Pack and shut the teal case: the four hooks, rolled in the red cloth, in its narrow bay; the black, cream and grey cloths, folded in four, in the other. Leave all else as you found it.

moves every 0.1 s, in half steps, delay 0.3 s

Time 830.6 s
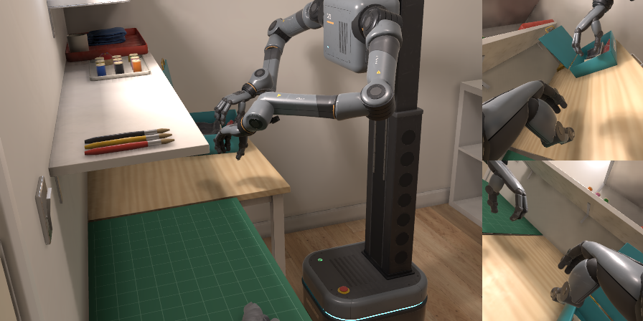C522 R479665743465591477425458450039t517519623i526575625m506575625r485575621e538600848 L483670676481597518569526433041t517482623i526425625m506425625r485424621e593619630

L502500497 B501500536
B502500543
R501498498 L501500498 B502500550
B502500555
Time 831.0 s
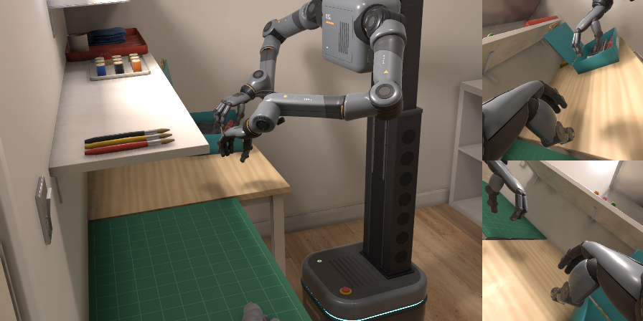C522 R479665734466591474428458445039t517519623i526575625m506575625r485575621e532600844 L487670668480597517573526437041t517482623i526425625m506425625r485424621e598619629

B502500561
R501500498 L501500498 B503500565
B503500570
B503500575
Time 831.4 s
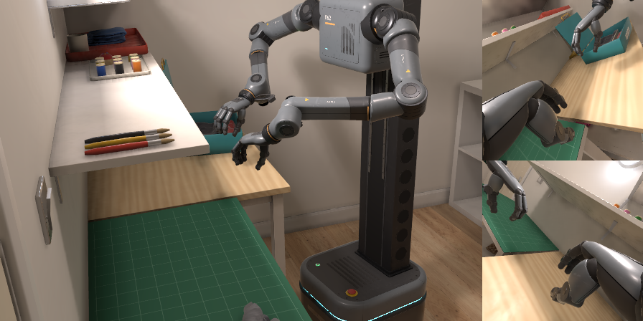C522 R482665713471591469438458434039t517519623i526575625m506575625r485575621e517600830 L500670648478597513582526449041t517482623i526425625m506425625r485424621e615619628

L501500498500498500500 B503500578
B503500580
L502498501 B503500582
B504500583
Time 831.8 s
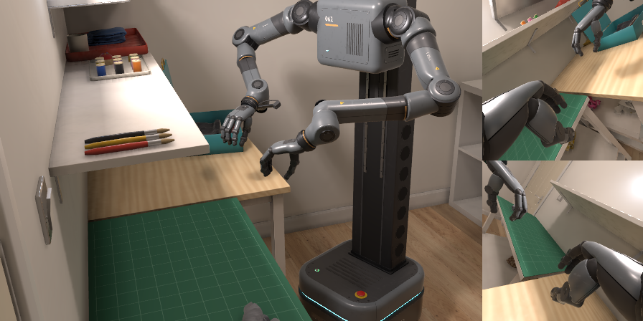C522 R490665685478591464454458422039t517519623i526575625m506575625r485575621e500601808 L522671626475597508591526469041t517482623i526425625m506425625r485424621e639619630

B504500582
B503500582
B503500581
R502498501 B503500578
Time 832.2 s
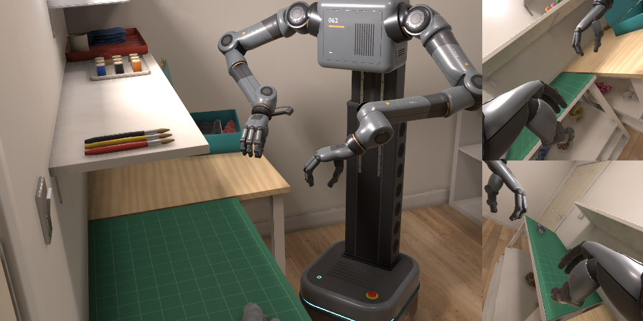C522 R508665656488591459474458413039t517519623i526575625m506575625r485575621e487601778 L553670607474597502596526493041t517482623i526425625m506425625r485424621e665619640

B503500574
B503500570
B503500566
B503500561
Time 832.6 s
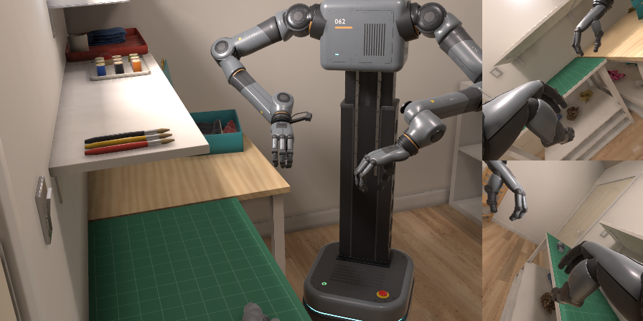C522 R531665633498591458496458409039t517519623i526575625m506575625r485575621e481601746 L587670596474597495595526516041t517482623i526425625m506425625r485424621e687619656

L499500502 B503500554
R499500502 B502500548
B502500541
B501500534
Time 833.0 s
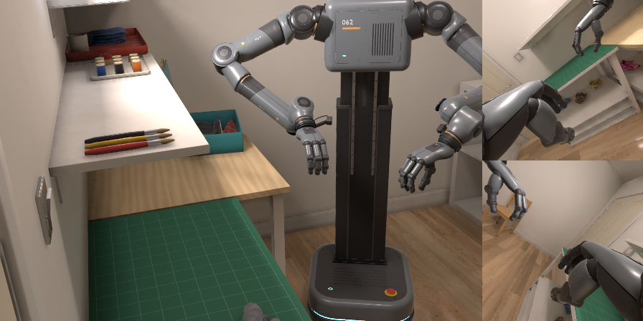C522 R554665619506591458514458410039t517519623i526575625m506575625r485575621e482601719 L616670594476597490590526535041t517482623i526425625m506425625r485424621e703619673

L497500501 B501500526
R497500501 B501500518
B501500511
R497500501 L498500499500502500500 B501500504
